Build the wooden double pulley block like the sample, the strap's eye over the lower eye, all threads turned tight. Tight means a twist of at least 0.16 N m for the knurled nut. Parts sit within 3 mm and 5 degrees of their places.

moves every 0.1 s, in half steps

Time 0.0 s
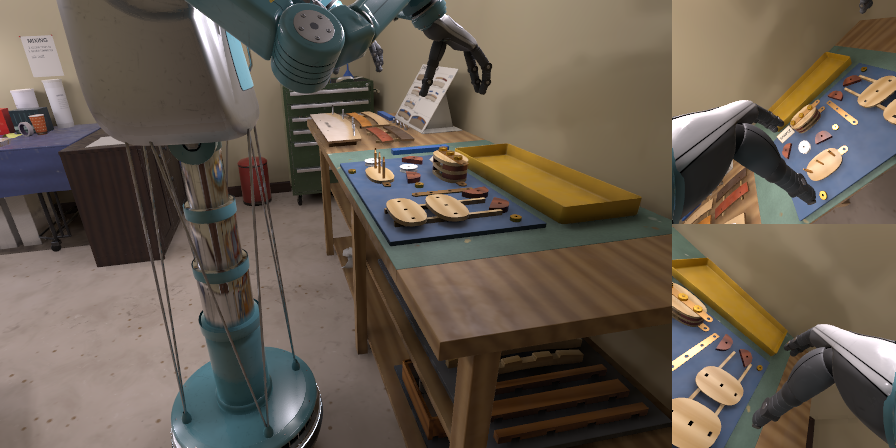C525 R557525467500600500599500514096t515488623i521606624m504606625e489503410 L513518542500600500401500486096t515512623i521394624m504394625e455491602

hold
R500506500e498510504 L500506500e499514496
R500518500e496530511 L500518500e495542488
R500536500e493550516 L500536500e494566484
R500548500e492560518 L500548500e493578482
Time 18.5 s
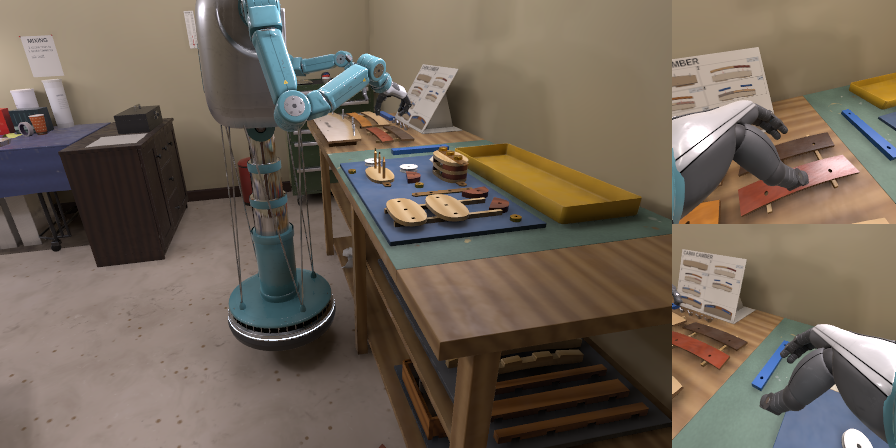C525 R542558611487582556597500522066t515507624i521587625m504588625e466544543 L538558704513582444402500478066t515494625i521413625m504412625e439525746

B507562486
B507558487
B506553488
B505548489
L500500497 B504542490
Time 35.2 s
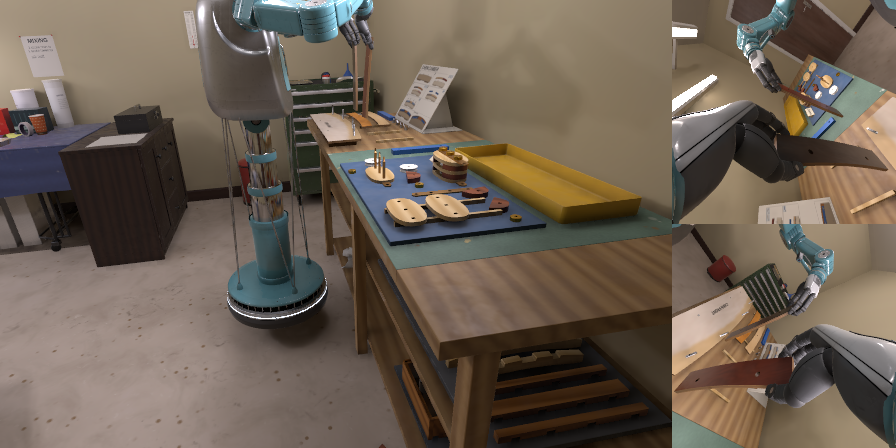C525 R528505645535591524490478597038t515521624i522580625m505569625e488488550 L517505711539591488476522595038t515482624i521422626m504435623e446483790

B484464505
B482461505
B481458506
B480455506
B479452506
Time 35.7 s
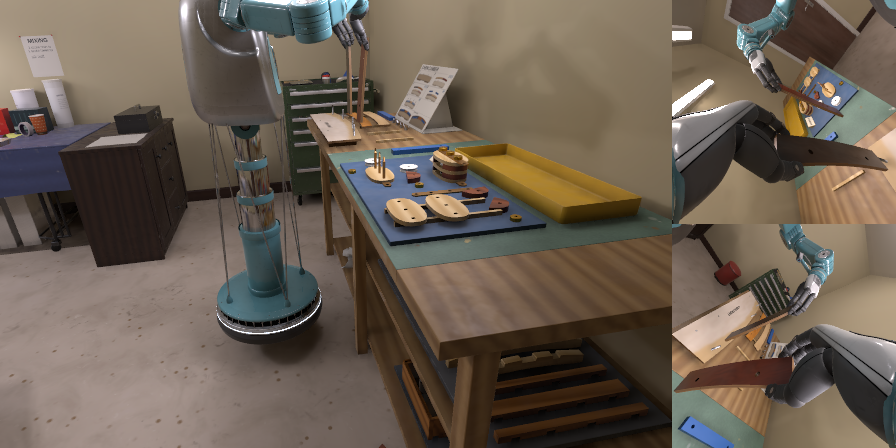C525 R522505622534591525488478597038t515521624i522580625m505569625e485488528 L509505688539591489474522594038t515482624i521422626m504435623e437483767

B478450507
B477447507
B476445507
B474442508
B473440508
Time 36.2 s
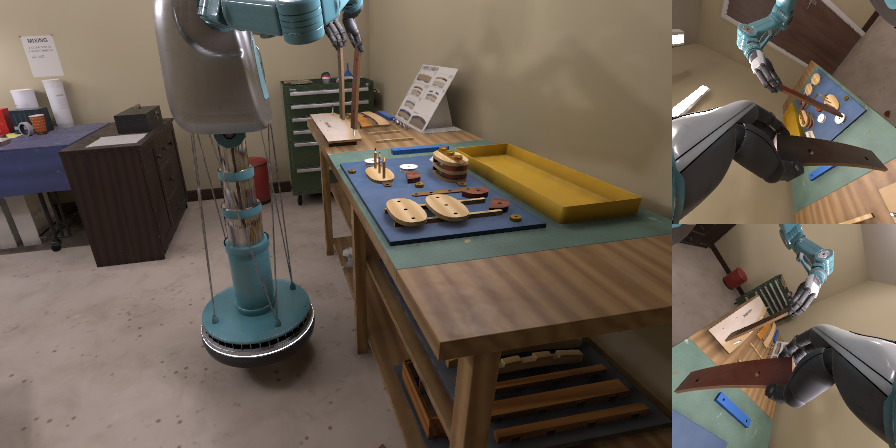C525 R516505592534591526485478596038t515521624i522580625m505569625e481488498 L501505658539591490471522593038t515482624i521422626m504435623e427483735

B473439508
B473438508
B472436509
B471435509
Lt503475494i500523494 B471434509
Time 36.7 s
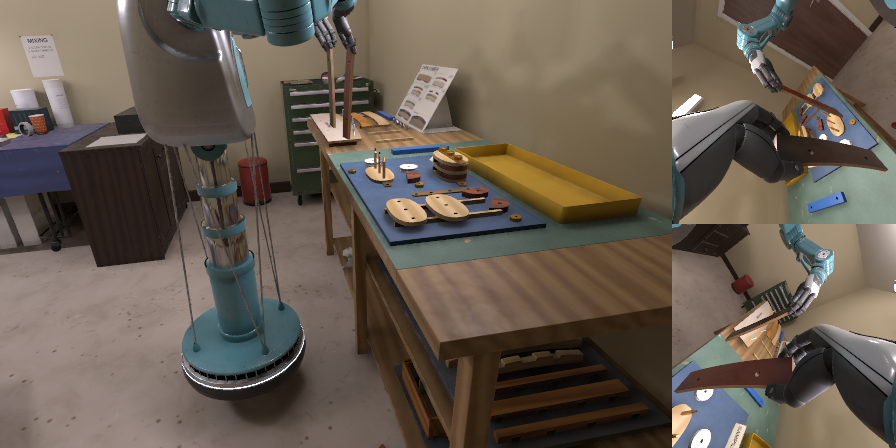C525 R509505561533591527482478596038t515521624i522580625m505569625e477488462 L492505626539591491469522592038t515482624i521422626m504435623e415483698

B471433509
B471433509
B471433509
Lt504474493i498524494 B470433509
B470433509
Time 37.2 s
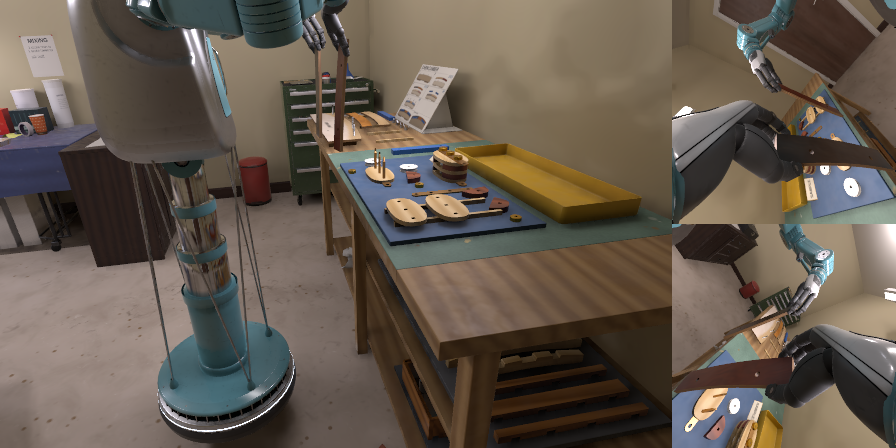C525 R503505521532591528479478595038t515521624i522580625m505569625e475488424 L483505585540591493465522591038t515481624i523423626m504435623e404483658

B471434509
B472435509
Lt505473493 B472436508
B472437508
B473438508
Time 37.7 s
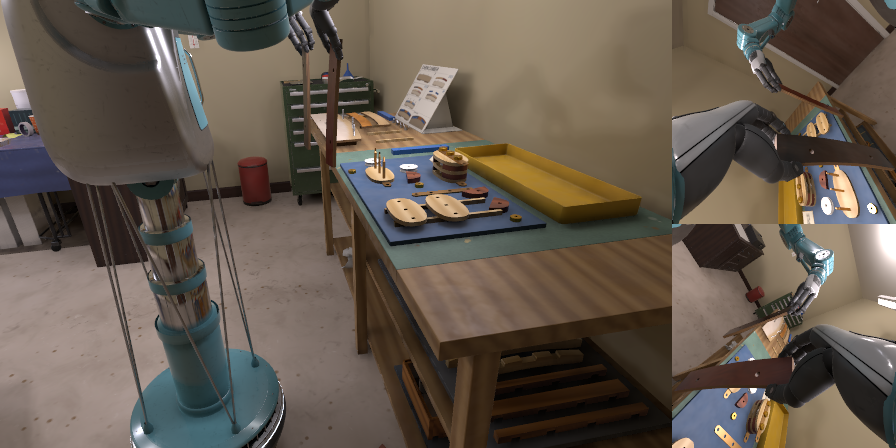C525 R499505489531591529476478595038t515521624i522580625m505569625e473488388 L477505552540591494462522590038t515481624i523423626m504435623e395483618

B474440508
B474442508
Rt506530491i498471492m500501500 B475444508
B476446507
B478449507
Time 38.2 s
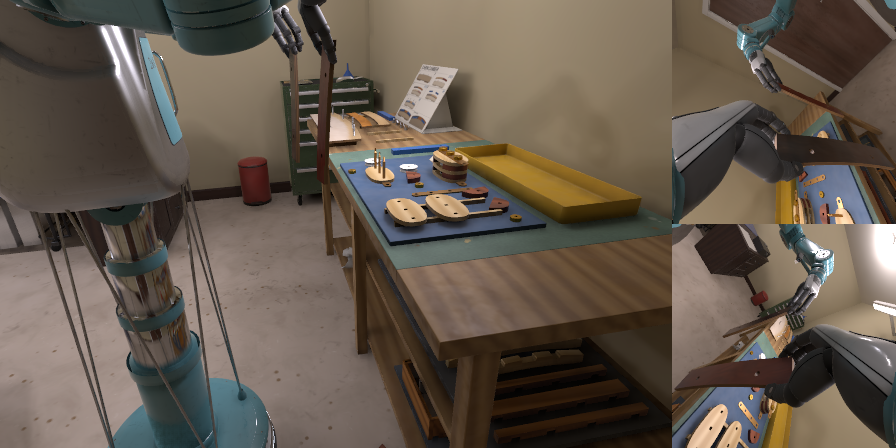C525 R496505457530591530473478594039t517521624i522580625m505570625e473488355 L472505520540591495460522589038t515481624i523423626m504435623e388483583

B479452507
B480455506
Rt504532490i498470492m500499500 B481457505
B482460505
B484464505
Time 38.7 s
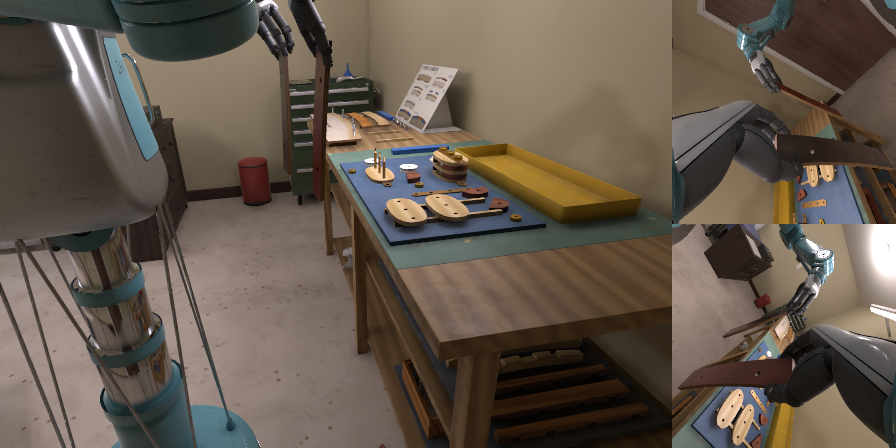C525 R494505432529591531471478593039t517521624i520579625m504570625e474488330 L469505494540591496458522588038t515481624i523423626m504435623e384483556

Lt506473493i497525493 B486468505
B487471504
B488474503
Rt503531490 B490478503
Lt503471492i500526493m500501499 B492482503
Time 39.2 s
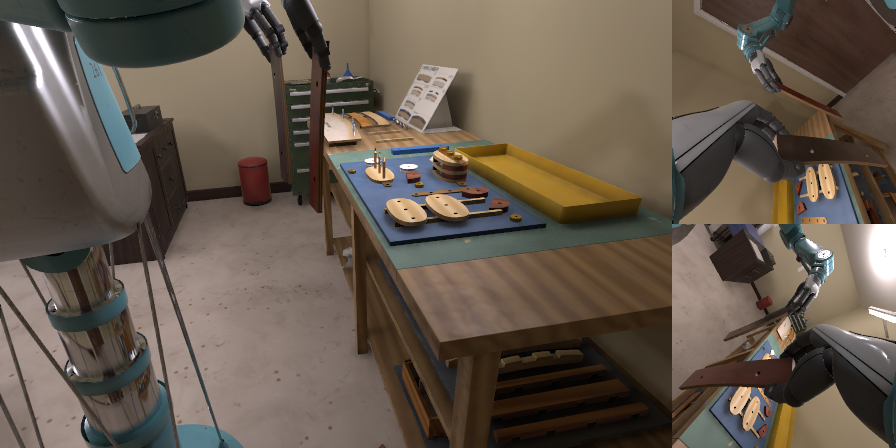C525 R493505415529591531469478593039t517521624i519579625m504570625e475488314 L467505477540591497456522587038t518482624i520422625m504435623e381483539

B494486502
Lt502471492 B495489501
Rt502531490i501471492 Lt502470492 B497493501
hold
hold
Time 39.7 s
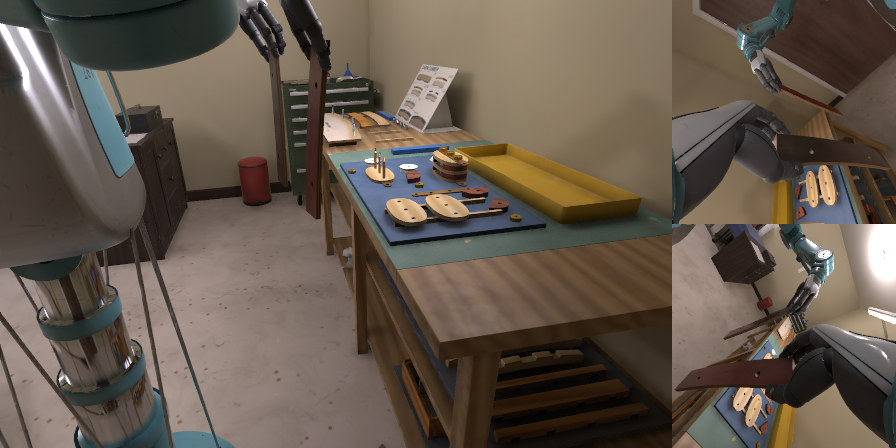C525 R493505411529591531469478592039t515521624i521579625m504570625e475488309 L467505473540591497456522587037t515481624i522422625m504436622e380483533

hold
R498518501 L500518500
R497536497 L499536496t505471492m501500500
R497556497502498499500 L497556497500500497500
R497568500500498497500 L497568497502500496500
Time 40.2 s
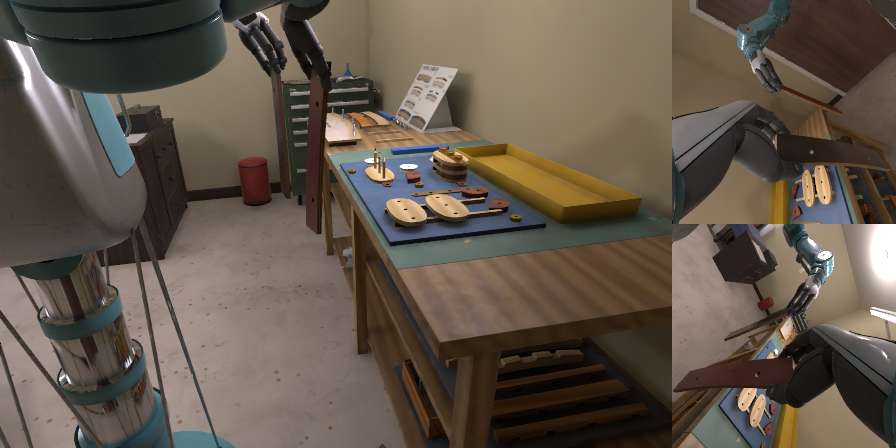C525 R493514412529590532468478592039t514521624i521579625m504570625e474491308 L467514473541591497456523587037t515481624i522422625m504435622e379486534

R496584501500498497500 L497584497
R496594501t505530491 L497594497502498496500
R496602501502498499500 L496602495
R493604501500498497500 L496602495502500496500
R494602500500498497500 L496604495e493536492
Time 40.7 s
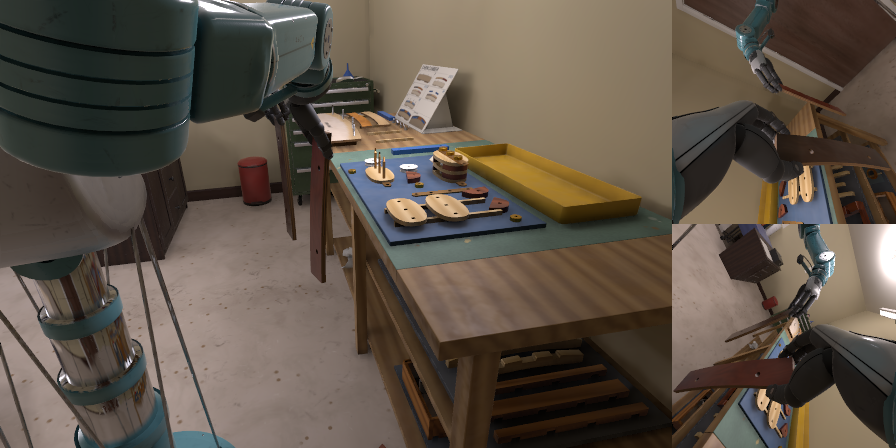C525 R492538412530590532466478592039t514521624i521579625m504570625e470501306 L466537472544590499456523587037t515481624i522422625m505435622e376495532

R494602500500498497500 L496604495502500496500e498532491
R494604500 L495602497
R493602498502500499500 L493602495
R493602498502500499500e488532510 L493604495502500499500
R492602497 L492604497
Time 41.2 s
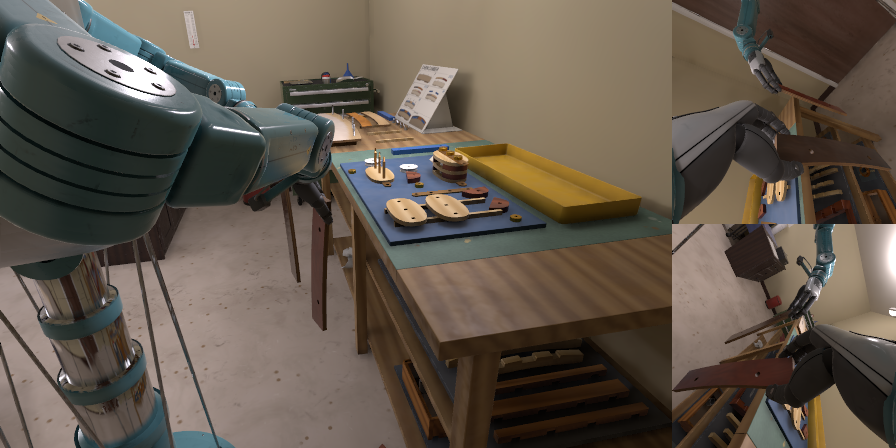C525 R490565412531589534465478591039t514521624i521579625m504570625e466511308 L465565471546589500457523587037t515481624i522422625m505435622e376506529

R492602497 L492602497500498497500
R492604497499498498500 L492602497
R492602497 L492602497e516540476
R490602495 L493602498e503558463
R490602495 L492602497e481582447
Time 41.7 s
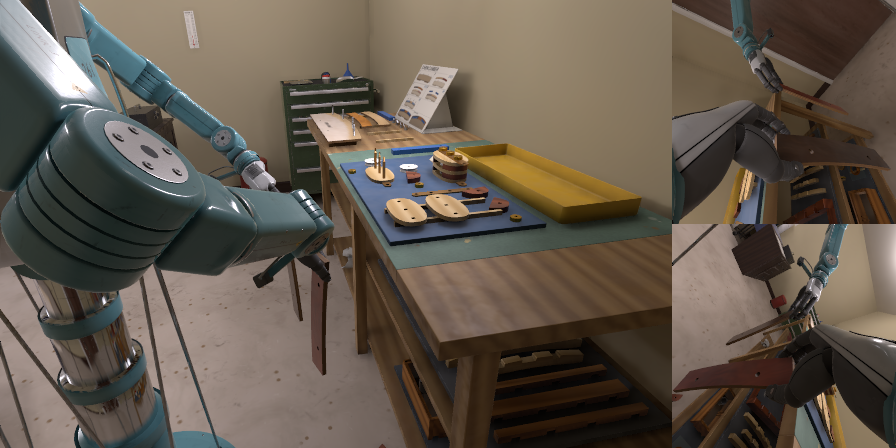C525 R488596411531589533464478591039t514521624i521579625m504570625e461522314 L463595470546589500456523587037t515481624i522422625m505435622e379518522

R490600495 L489602496
R490598495t506530491i498472493 L490600498
R492594497 L490594498
R492584497 L490582498
R492570497 L493570498t506471492i498526493
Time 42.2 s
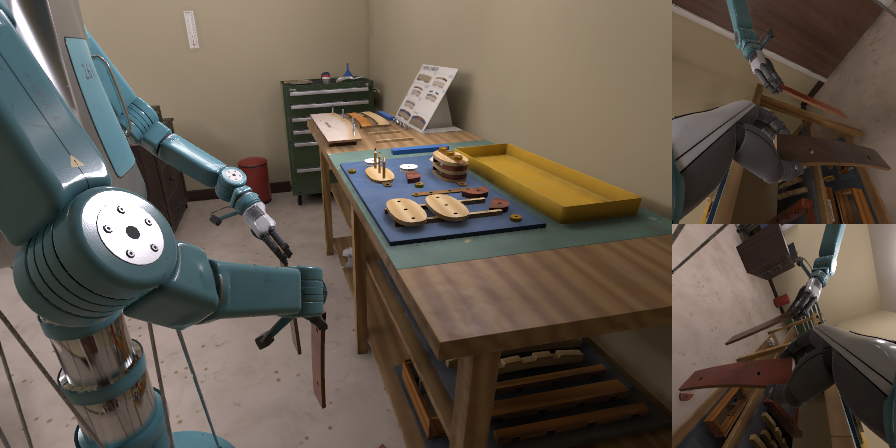C525 R485620410531589534464478591039t516520624i520579625m504570625e449539325 L460620469547588499456524587038t515481624i522422625m505435622e373539502

R495552497 L495552497
R496536498 L496536498
R497518500 L497518500
L500506500
R500500500t503531490
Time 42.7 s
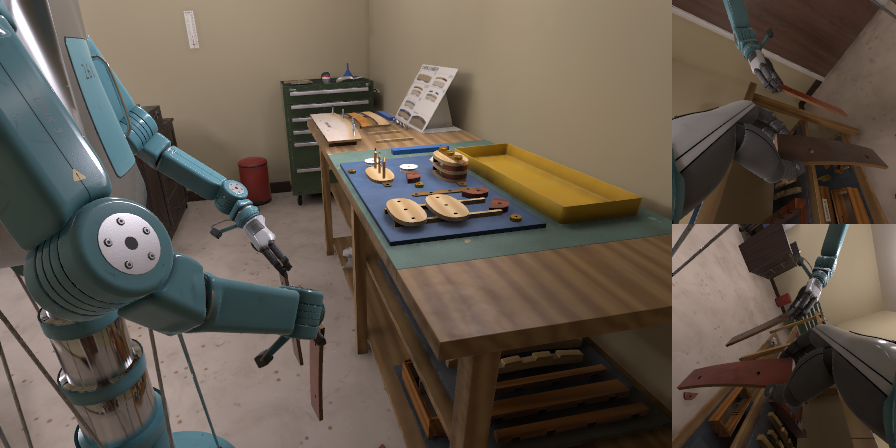C525 R484627410531589534464478591039t516520624i520579625m504570625e445543332 L460627469547588500456523587038t517481624i522422625m505435622e375543494

hold
hold
Lt503471492i498527493
hold
L500498503
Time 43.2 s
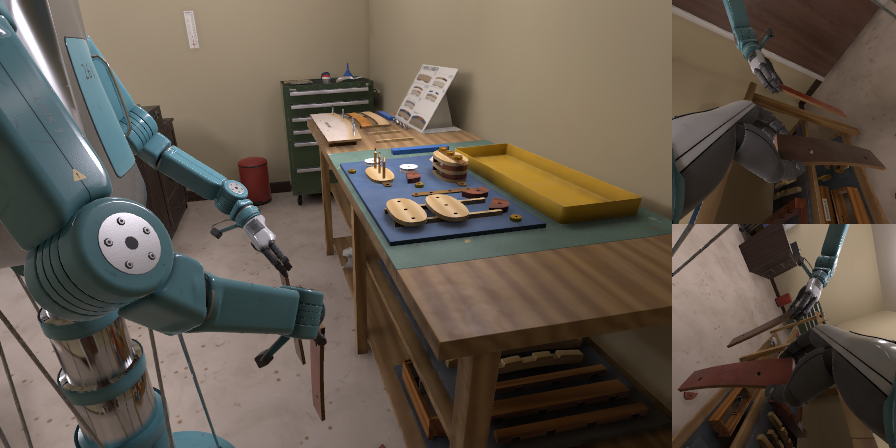C525 R484627410531589533464479591039t516521624i520579625m504570625e445543332 L460627469547588500456523587038t517481624i521422625m505435622e375543495

hold
hold
Lt502470492
hold
R500500500 L500502500
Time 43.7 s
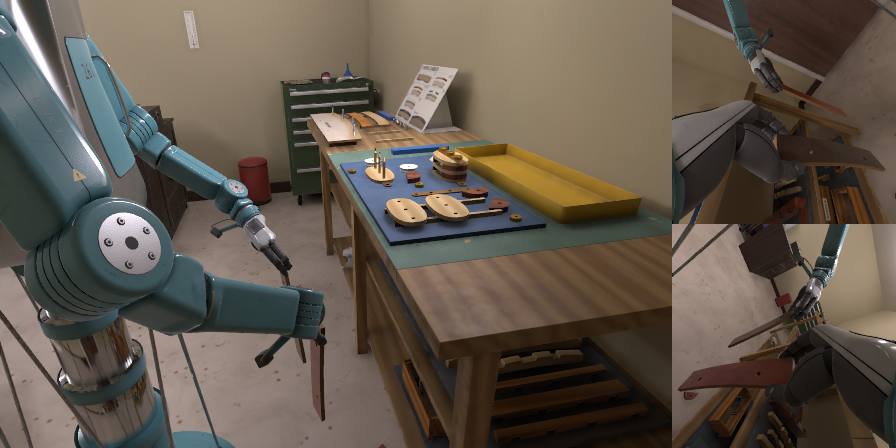C525 R484627410531589533464479591039t516521624i520579625m504570625e445543332 L460627469547588500456523587038t516481624i520422625m504435622e375543495

R500506500 L500506500
R500512500e493518504 L500512500e499516496
R500520500e489530499 L499520498e493528495
R500528500e490536498 L499528498e492536494
R501532502e493538501 L500532500e493540492
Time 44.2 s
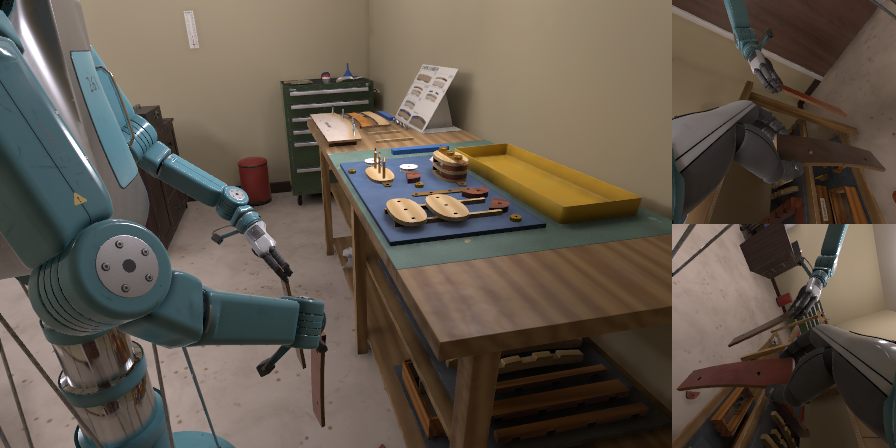C525 R485631409531589533464479591039t516521624i520579625m504570625e443548332 L460631469547588500456523587038t515481624i520422625m504435622e374548493

R500538500t503531490i500471492e490544501 L500538500t504471492i500526493m500500501e495544491
R500544500e490548503 L500544500e497548490
R500550500e491550508 L500550500e500550487
R500552500e492550509 L500552500e502550487
R500548500e494548505 L499548498t504473493i498525493m500501499e501548492
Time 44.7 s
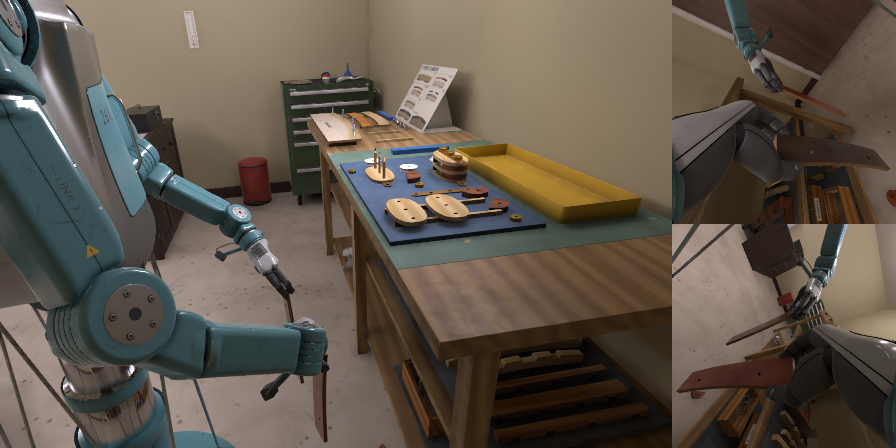C525 R484645410531589533464478591039t514521624i520579625m504570625e441561334 L460645469547588500456523587038t515481624i522422625m504435624e374561490

R499542498e496546498 L500542500e497546497
R499540498e496544495 L500540500e497544500
R500540500e497544497 L500540500e497544500
R500542500e499544498 L498542501e497544500
R500542500e497544500 L500542500e499546498
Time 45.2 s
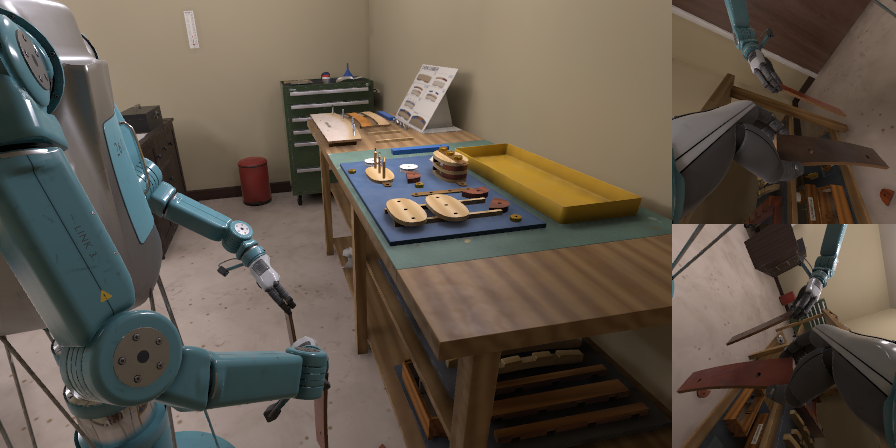C525 R484656409531589533464479591039t514521624i520579625m504570625e440573334 L460656469547588500456523587038t515481624i521422625m504435623e373573489

R500540500e497544497 L500540500e497544500
R498542501e499544498 L499542498e499544498
R500542500e499544498 L500542500e497544500
R500540500e499544496 L500540500t504472492i500526493e497544503
R500542500e500544497 L499542498e498544501
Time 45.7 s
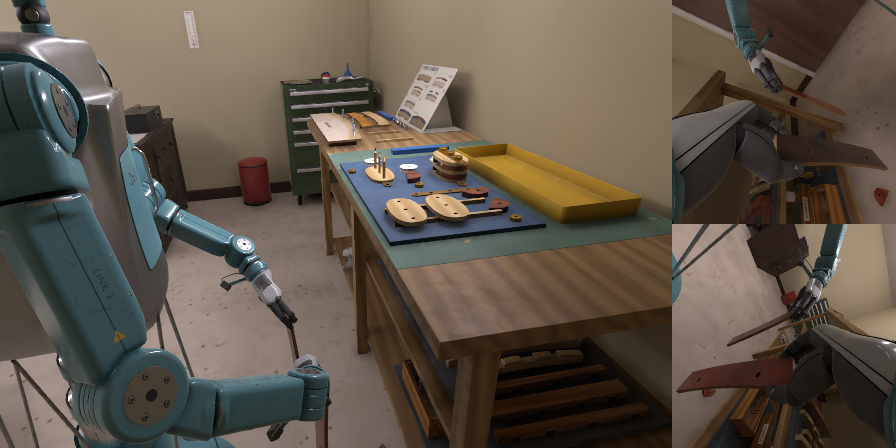C525 R484667409531589533464479591039t514521624i520579625m504570625e440585334 L460667469547588500456523587038t515481624i522422625m504435623e373585489

R500542500e499544498 L499542498500500503500e499544498
R500540500e499544498 L500540500e498544501
R500540500e499544496 L501540502500500500500e497544503
R499544498e500544497 L500544500e498544501
R499544498e502544499 L499542498e498544501
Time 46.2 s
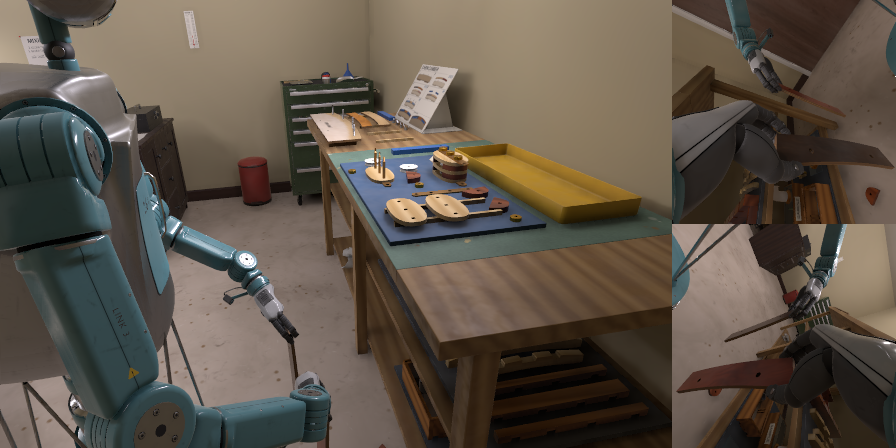C525 R484679409531589533464479591039t514521624i520579625m504570625e440597333 L459679469546589500456523587037t515481624i523422625m504435623e373597490

R500540500e500542497 L500540500e498542501
R500540500e500542497 L500540500e498542501
R500540500e500542497 L500540500e498542501
R500538500501500502500e500542497 L498540501e497542503
R500542500e502542499 L498542501e498542501
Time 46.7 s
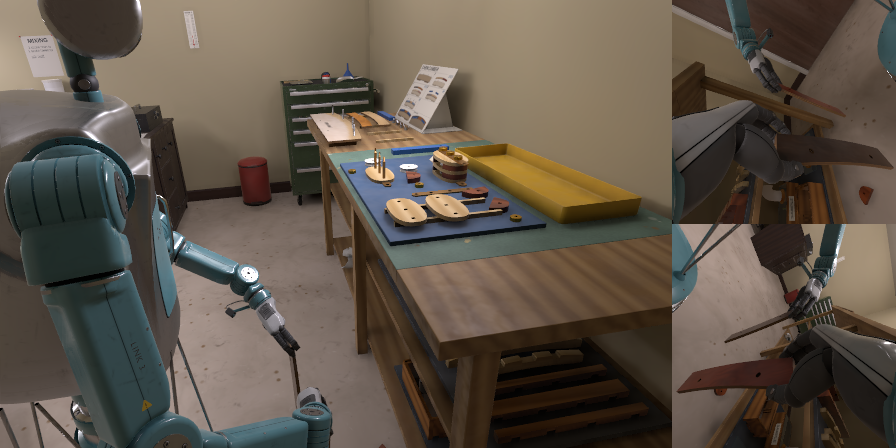C525 R484690409531589534464478591039t514521624i520579625m504570625e440608333 L459690469546589500456523587037t515481624i523422625m504435623e372608490

R500542500e500542497 L500540500e498542501
R500542500e500542497 L500542500e501542502
R499540498e500542497 L500540500e500542503
R500540500e500542497 L500540500e500542503
R501540502e500542497 L500542500e500542503
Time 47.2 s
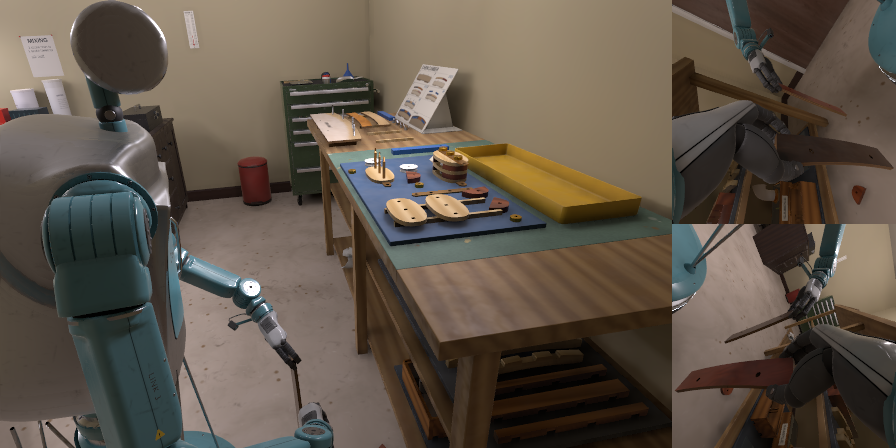C525 R484701409531589534464478591039t514521624i520579625m504570625e440619332 L459701469546589500456523587037t515481624i523422625m504435623e372619490

R500542500e500542497 L500542500e500542503
R500540500t506530490e502542496 L500540500e498542501
R500540500e502542496 L500540500e498542501
R500542500e500542497 L500540500e500542503
R500544500e502542499 L500542500t505473493i497526493e501542502
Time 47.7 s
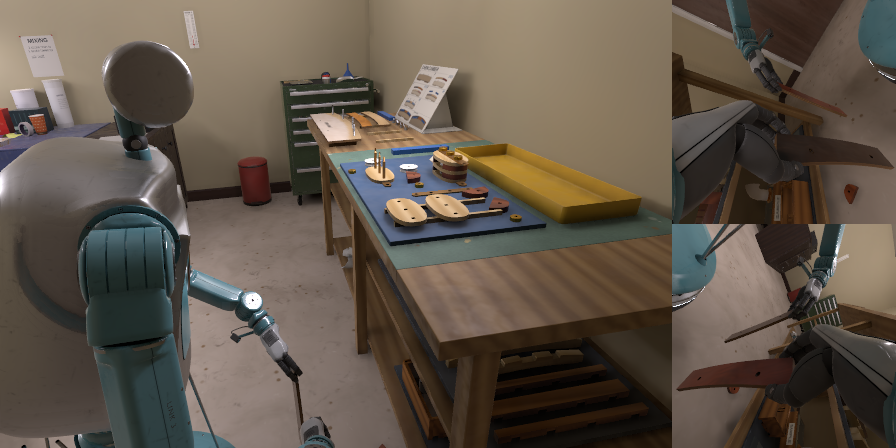C525 R484711409531589534464478591039t516521624i520579625m504570625e440631332 L459711469546589500456523587037t515481624i523422625m504435623e372631491

R500542500e502542499 L500542500e501542502
R500540500t504531490e502542499 L500542500e501542502
R500542500e502540499 L500542500e501542502
R500538500e500540497 L500538500e500540503
R501532502e500538494 L500532500t503471492e497538505
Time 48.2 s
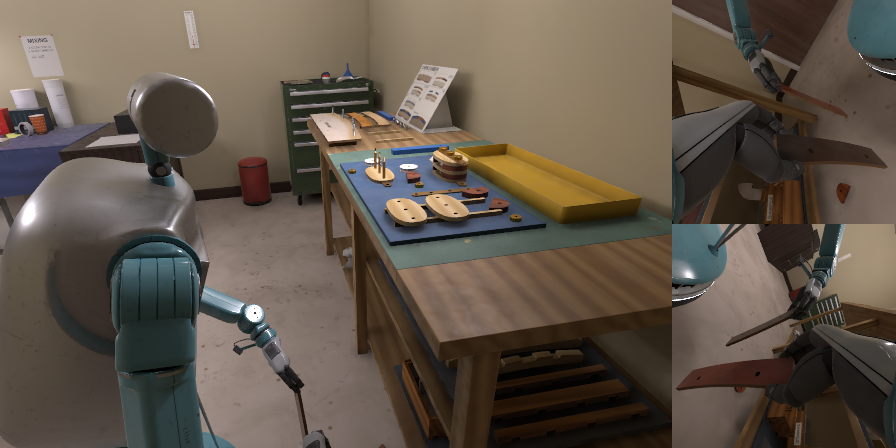C525 R484723409531589534464478591039t516521624i520579625m504570625e441642331 L459723469546589500456523587038t517481624i520422625m504435623e372642492

R500526500e501534492 L501526502e495534507
R503520500e500524494 L503520500e497526503
R503512500500500497500e499514498 L503512500500500497500e499516498
L500506500
hold
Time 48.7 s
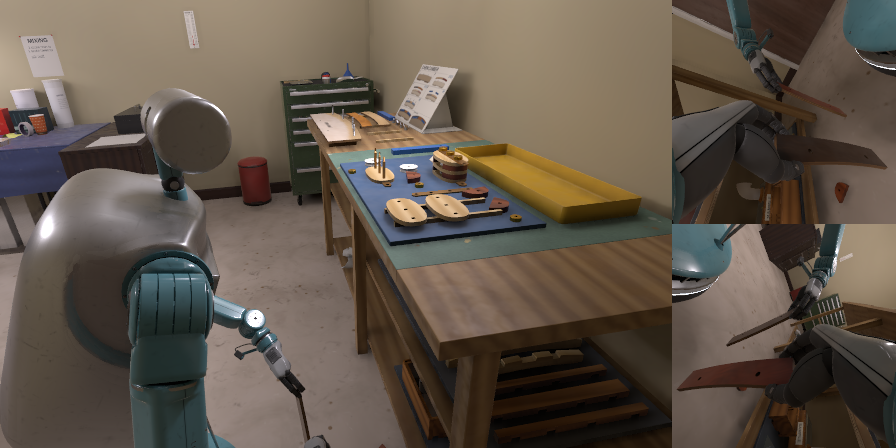C525 R485727409532589534464478591039t516521624i520579625m504570625e441647330 L460726469547588500457523587038t516481624i520422625m504435623e371647492

hold
R500502500t503531490
hold
hold
R497508500e498506501 L500508500t502472492e500506497
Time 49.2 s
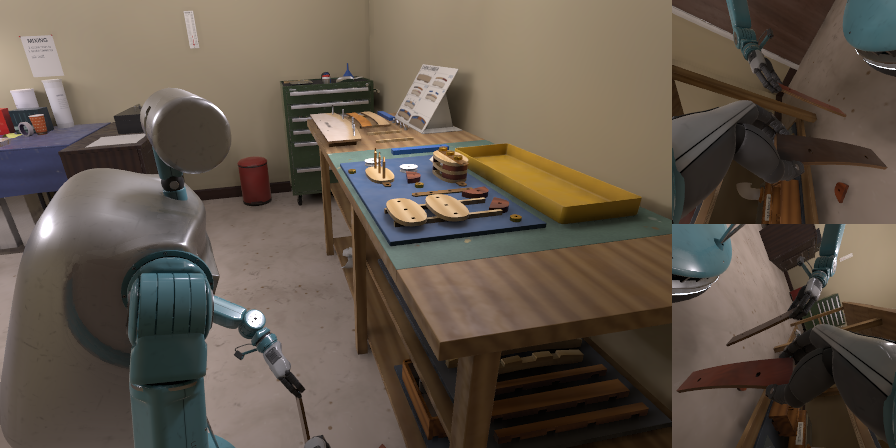C525 R485727409532589534464478591039t515521624i520579625m504570625e441647330 L460727469547588500456523587038t516481624i520422625m504435623e371647492

R497524500500500503500e497520503 L499522498500500503500e502520496
R496540498e498534504 L496538498e502534496
R499546498e500540503 L499546498e502540496
R500540500e500540500 L500542500e502540499
R503530503e500532497 L503530503e500534503
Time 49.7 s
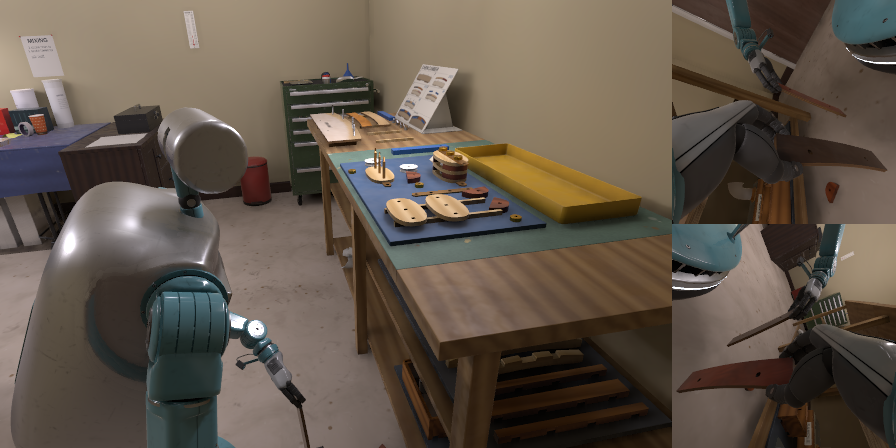C525 R484737409531589534464478591039t515521624i520579625m504570625e441656331 L459737469546589500456523587038t514481624i520422625m504435623e372656491

R504512502500500497500e500518497 L503512503500500497500e498518501
Re500504497
hold
hold
hold
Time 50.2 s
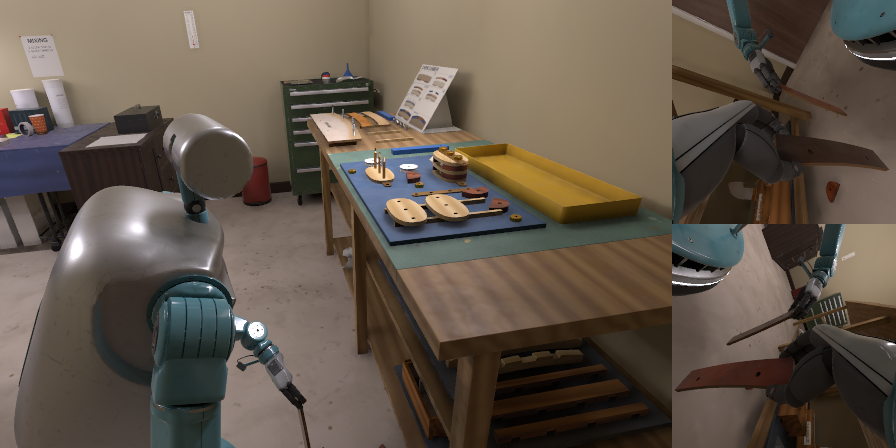C525 R485738410532589534464478591039t515521624i520579625m504570625e441658331 L460737469547588500456523587038t514481624i520422625m504435623e372658491

hold
B507497506
B520493517
B535489528
B546487536
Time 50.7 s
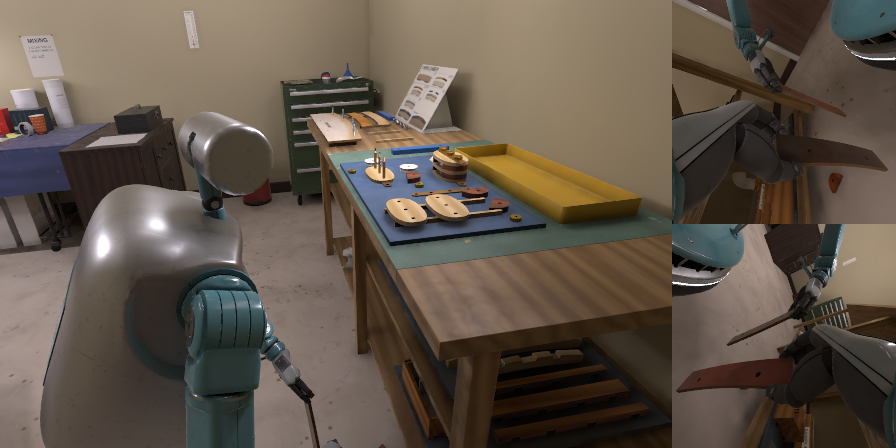C525 R495738417530589536458478588039t515521624i520579625m504570625e453658334 L467737475547588503451523584038t514481624i520422625m504435623e376658491

B552485541
B552485541
Lt505472493 B546486537
L500500500 B536489529
B523493519
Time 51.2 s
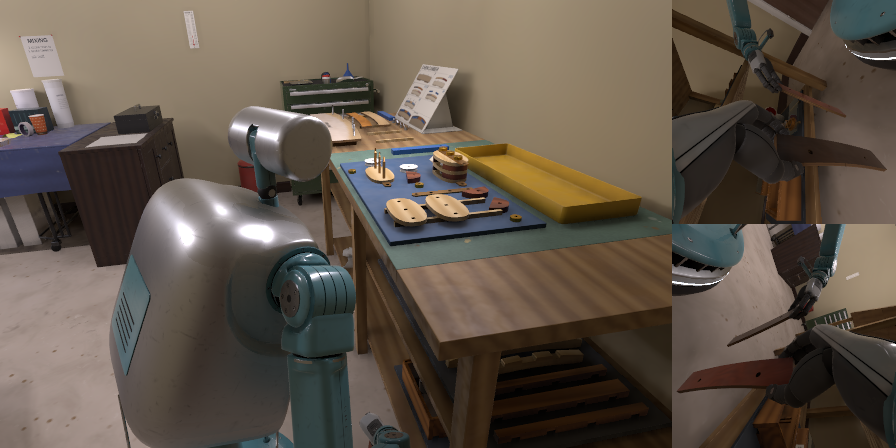C525 R518738436524589539447478582039t514521624i520579625m504570625e489658350 L482738490546588509440523577038t515481624i520422625m504435623e390658494

hold
hold
hold
hold
hold
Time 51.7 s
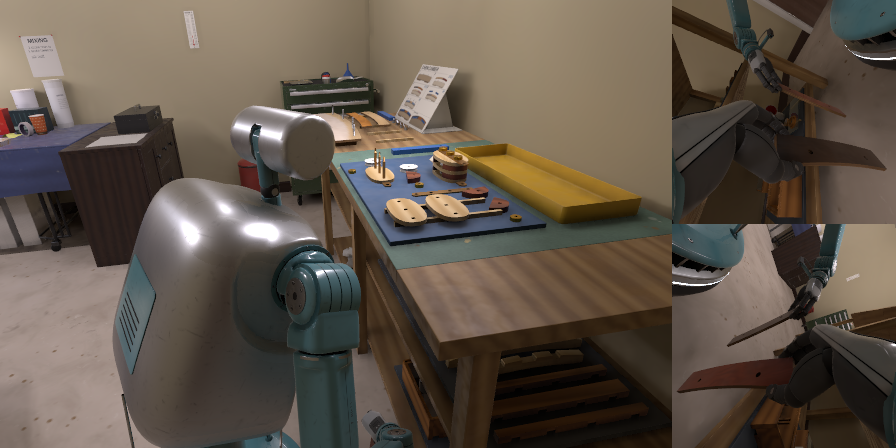C525 R518738437524589539446478582039t514521624i520579625m504570625e491658351 L482738490546588509440523576038t515481624i520422625m504435623e391658494

hold
R503502503 L503502500
R504502507500498497500 L508502501500498500500
R506504513502496496500 L514504501500494500500
R510508518503494495500 L520508502500492500500
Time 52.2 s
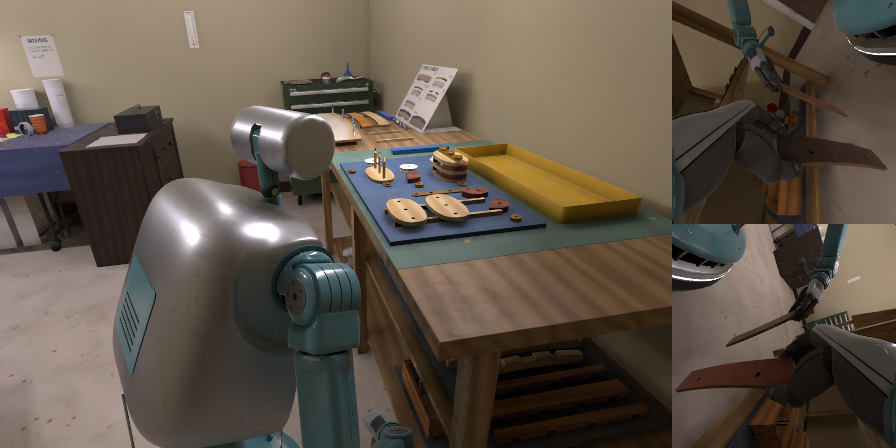C525 R519738439525588541444479580039t514521624i520579625m504570625e492659352 L484738491546588511438523575038t515481624i520422625m504435623e392659494

R514510522503492495500 L525510502497490500500
R515512527502492493500 L528512502497490500500
R518514530503490492500 L532512504500488500500
R519514531505490490500 L535514504500488500500
R520514533505490490500 L535514504500488500500
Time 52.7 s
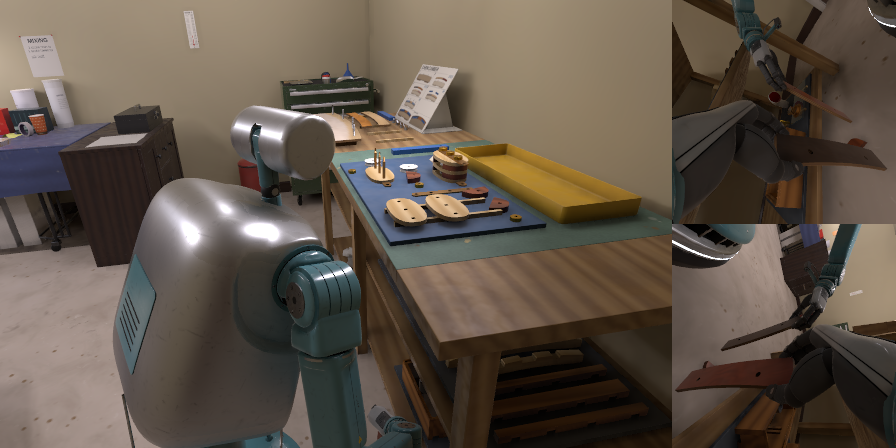C525 R523742446528585545437480575039t514521624i520579625m504570625e496662361 L491742492545588514431524568038t515481624i520422625m504435623e399662491

R520514533503490492500 L535514504500488500500
R518514530503490492500 L532512504500488500500
R515512527503492492500 L531512502497488500500
R515510524503492492500 L525510502497490500500t503473493i500526493
R514510520503494495500 L523508502500492500500e520504502
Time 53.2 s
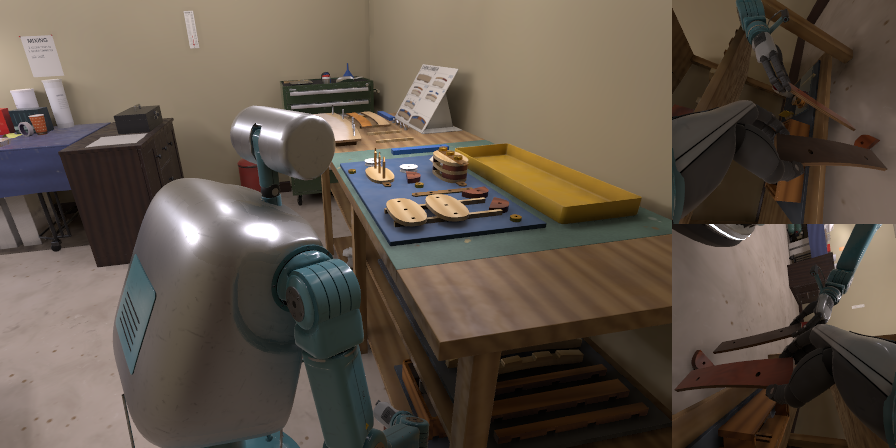C525 R528745455530580551429483568039t514521624i520579625m504570625e500664371 L500745493543589518424525560038t515481624i521422625m504435623e408664488

R510506515502496496500 L515506503500494500500e512502508
R505504509 L510504502500496500500e508500509
R503502503502498499500 Le504500505
R500500500 L502500499
hold
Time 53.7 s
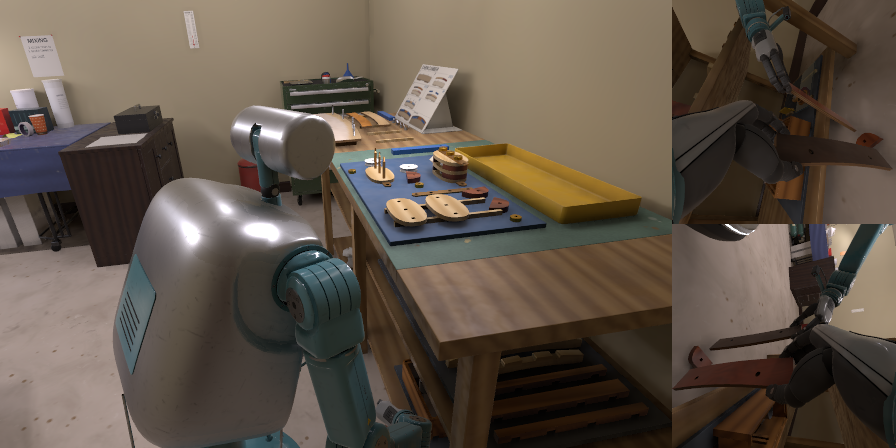C525 R529746456530579553427483567039t515521624i520579625m504570625e502664375 L502746493542589519422524558038t514481624i522423625m504435623e410664489

R500500500
hold
hold
hold
Lt505473493i498525493
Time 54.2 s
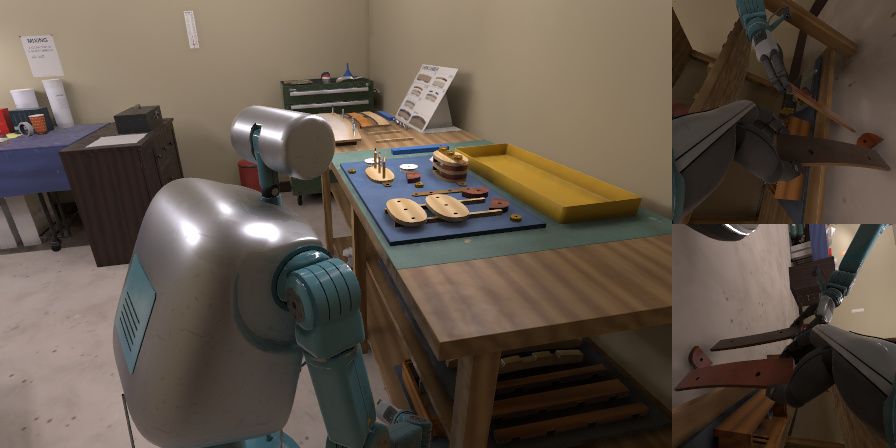C525 R529746456530579553427483567039t514521624i520579625m504570625e502664375 L502746493542589519422525558038t514481624i522423625m504435623e410664489

L498500501
hold
Rt505530491m499499500
L499500498
hold
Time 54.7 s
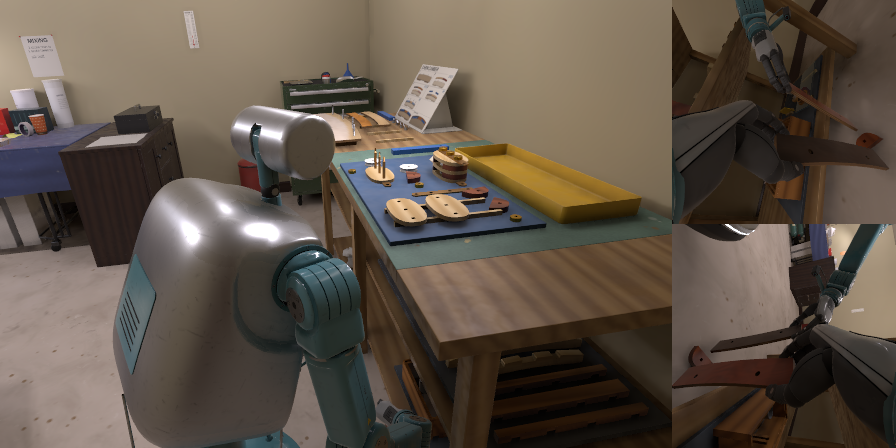C525 R529746456530579553427483567039t515521624i520579625m503570625e502664375 L502746493542589519422524558038t515481624i521422625m504435623e410664489

hold
R497502503 L500502497
R495504504 L502506496
R494506505 L503508495
R493508504 L503506495
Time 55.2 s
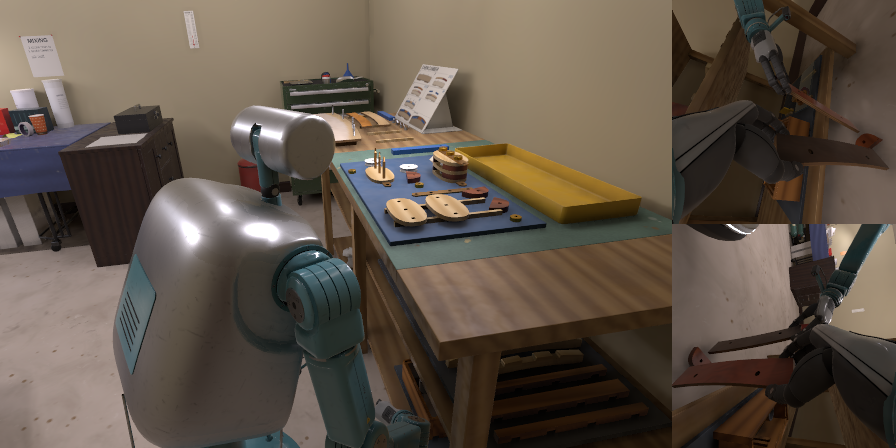C525 R528747457530579553427483567039t515521624i520579625m503570625e501664376 L502747492542589519422525558038t515481624i521422625m504435623e411664488

R493506504 L502506493
R494506505t504530491i500472493m501500500 L503506495
R495506504 L503506495
R495506504 L503506495
R495504504 L505506496
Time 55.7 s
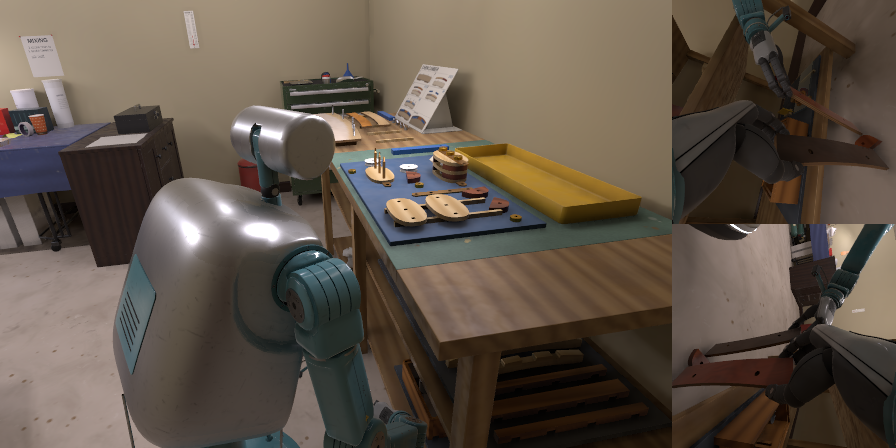C525 R527749458530579553427483567039t515521624i521579625m504570625e501664378 L503749491542589519422525558038t515481624i521422625m504435623e413665487

R495504504 L503504497
R497504503 L502502499
hold
L500500500
hold
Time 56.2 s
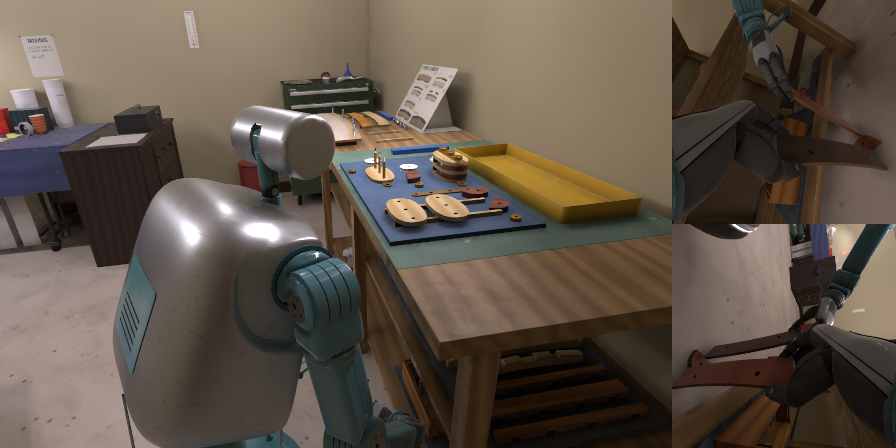C525 R526749459530579553427483567039t515521624i521579625m504570625e500665379 L504749490542589519422524558038t515481624i521422625m504435623e414665487

hold
R503498503
R505498506
R507498508 L501500502
R507498508
